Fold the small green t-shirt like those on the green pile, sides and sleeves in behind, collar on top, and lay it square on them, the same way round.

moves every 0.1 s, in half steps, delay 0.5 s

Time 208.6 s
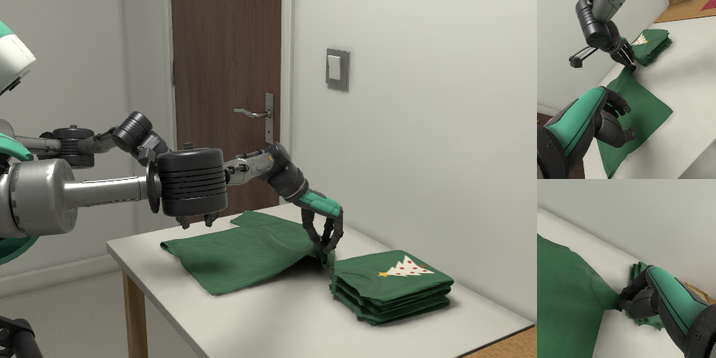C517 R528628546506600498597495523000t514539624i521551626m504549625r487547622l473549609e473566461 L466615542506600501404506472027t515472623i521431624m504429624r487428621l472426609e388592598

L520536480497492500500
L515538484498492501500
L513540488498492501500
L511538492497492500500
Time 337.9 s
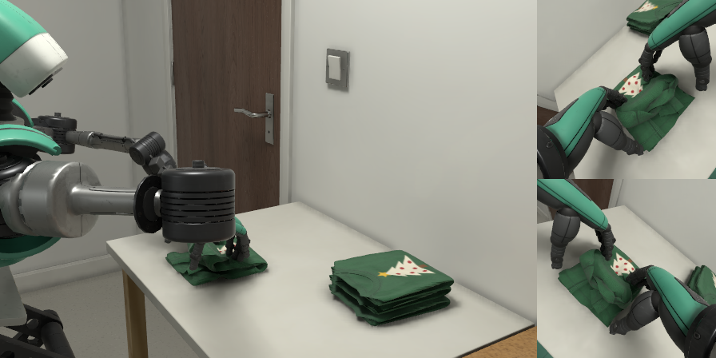C517 R471634541481598507566508575091t515494624i521600625m504600625r488600622l472599605e478566437 L457634570496598480402492481090t515506624i521401626m504401626r488400622l472400604e367590626

hold
hold
hold
R499492498 L500496500
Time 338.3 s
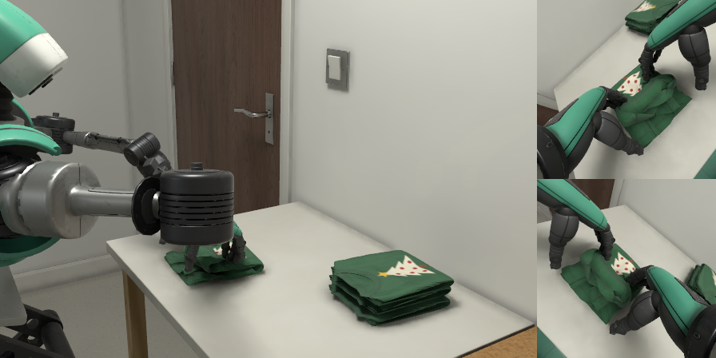C517 R469634540481598507566508575091t515494624i521600625m504600625r488600622l472599605e478566436 L455634569496598481402492481090t515506624i521401626m504401626r488400622l472400604e365590626

R499488498
R499488498e498488501 L497496500
R502492499
R499494498 L497498500
L496498498
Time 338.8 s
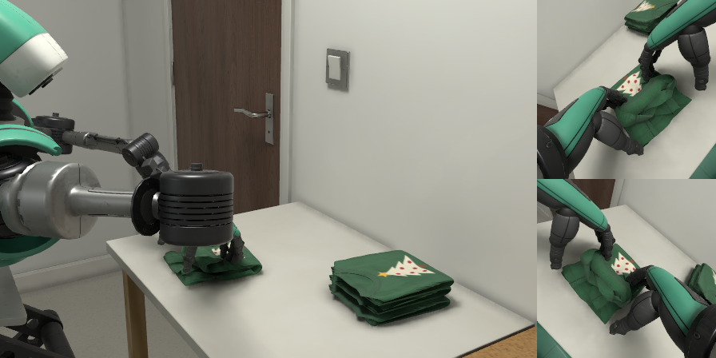C517 R469634540480598507566508575091t515494624i521600625m504600625r488600622l472599605e477566436 L454634569495598480402492481090t515506624i521401626m504401626r488400622l472400604e365590626

R495500496 L495498496
R494500495 L492498496
R491500494 L492498496
R490498493 L489500495
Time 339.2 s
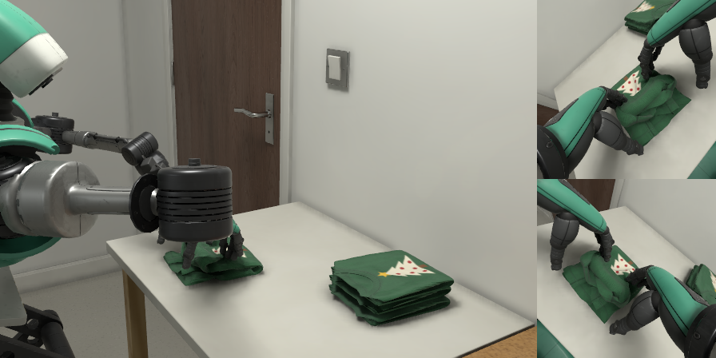C517 R469632540480598507566508575091t515494624i521600625m504600625r488600622l472599605e477564435 L454634568495598480402492481090t515506624i521401626m504401626r488400622l472400604e365590627

R490500493 L488500494
R487500492 L487500492
R484500492 L487498492
R484500492 L485498493
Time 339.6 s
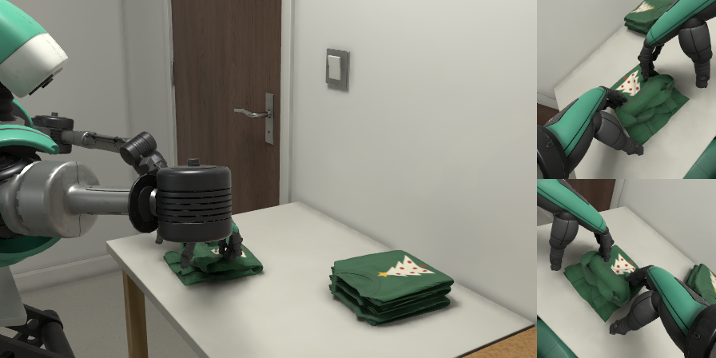C517 R468632539480598507566508575091t515494624i521600625m504600625r488600622l472599605e477565435 L453633568496598481402492481090t515506624i521401626m504401626r488400622l472400604e365589627

R491500494 L489498495
R496498498 L496500498
hold
hold
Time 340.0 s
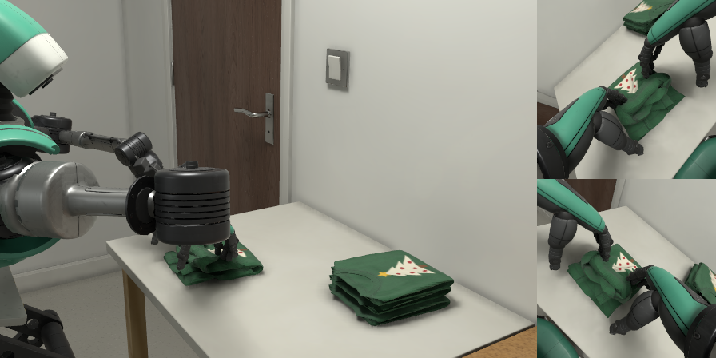C517 R465632537481598507566508575091t515494624i521600625m504600625r488600622l472599605e476565433 L450633566496598480402492481090t515506624i521401626m504401626r488400622l472400604e363590627

hold
R499504498
R499508498
hold
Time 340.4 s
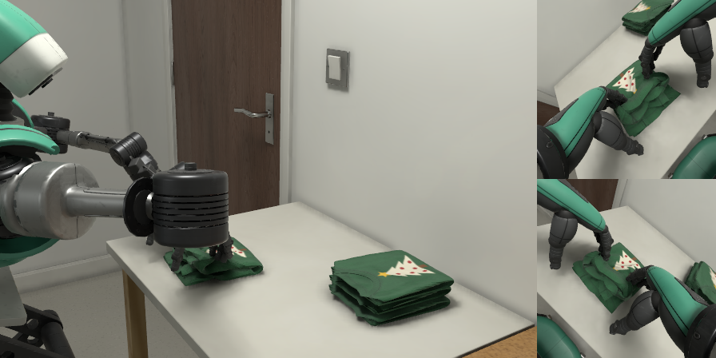C517 R464632537480598507566508575091t515494624i521600625m504600625r488600622l472599605e476565433 L449633566496598481402492481090t515506624i521401626m504401626r488400622l472400604e362590627

hold
hold
hold
hold
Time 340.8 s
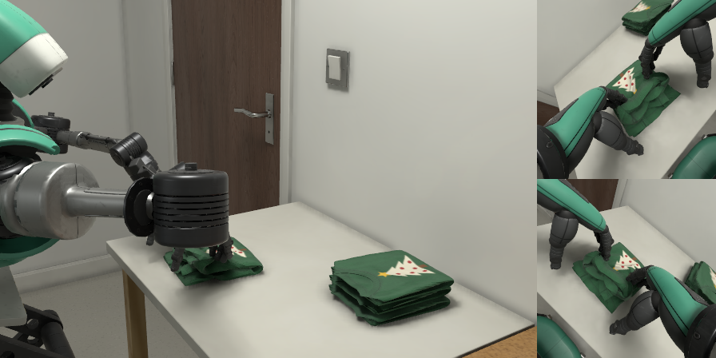C517 R463633536480598507566508575091t515494624i521600625m504600625r488600622l472599605e476566433 L449633566495598480402492481090t515506624i521401626m504401626r488400622l472400604e363590627

hold
B499500500
hold
B498500500
B498500500
B497500500
B497500500
B497500500
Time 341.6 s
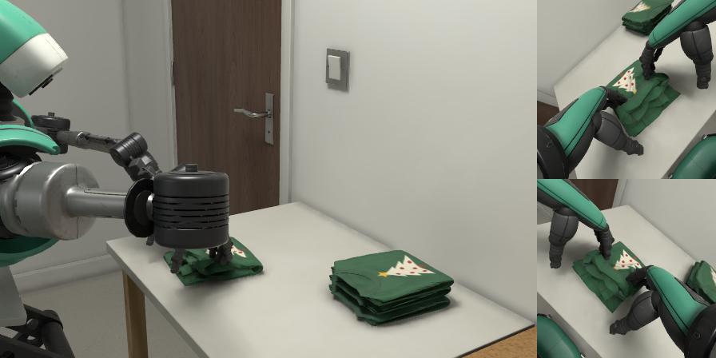C517 R463633536480598507566508575091t515494624i521600625m504600625r488600622l472599605e476566433 L448633565495598480402492481090t515506624i521401626m504401626r488400622l472400604e362590627

B496500500
B496500500
B496500500
B496500500
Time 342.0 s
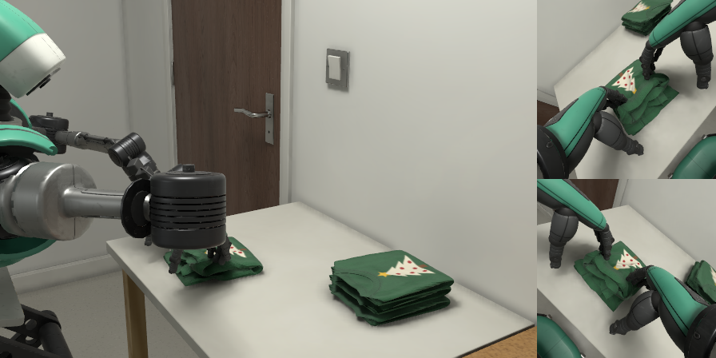C517 R462633536480598507566508575091t515494624i521600625m504600625r488600622l472599605e475566432 L447633565495598480402492481090t515506624i521401626m504401626r488400622l472400604e361590626

B495500500
B495500500
B495500500
B495500500
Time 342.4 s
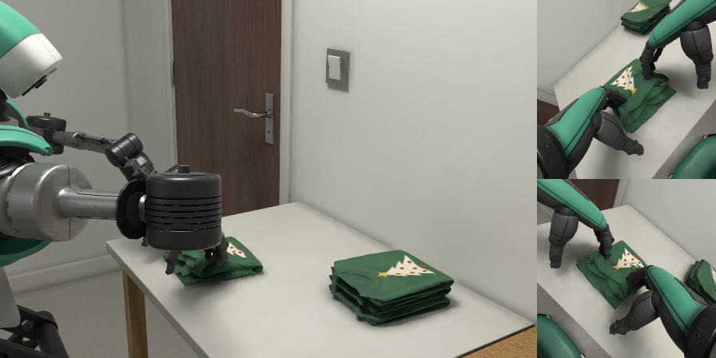C517 R461633535481598507566508575091t515494624i521600625m504600625r488600622l472599605e474566431 L446633564496598480402492481090t515506624i521401626m504401626r488400622l472400604e360590625

B494500500
B494500500
B494500500
B495500500
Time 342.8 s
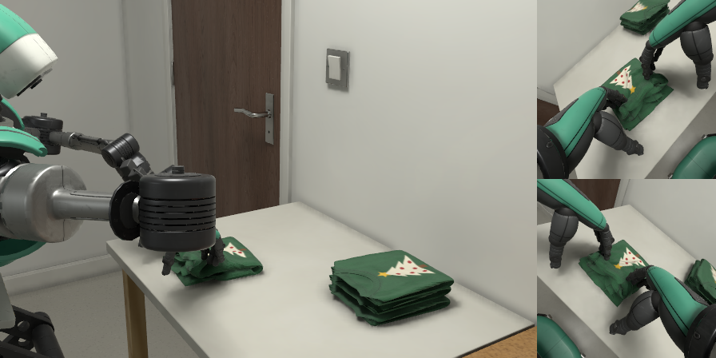C517 R459633534480598507566508575091t515494624i521600625m504600625r488600622l472599605e472566430 L444633563496598480402492481090t515506624i521401626m504401626r488400622l472400604e358590624

B495500500
R500500500 B495500500
B495500500
B495500500
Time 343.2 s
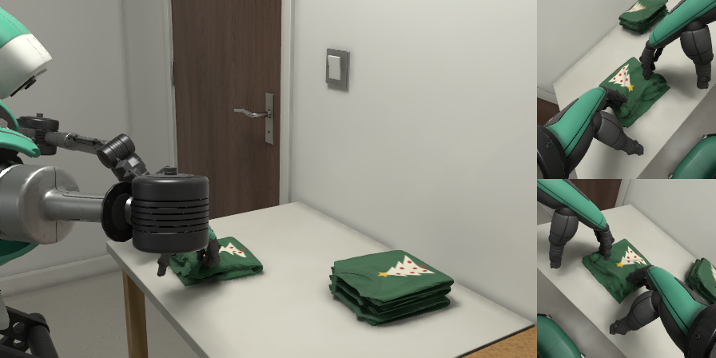C517 R457633533480598507566508575091t515494624i521600625m504600625r488600622l472599605e470566429 L442633562496598480402492481090t515506624i521401626m504401626r488400622l472400604e356590623

B495500500
B495500500
B495500500
B496500500
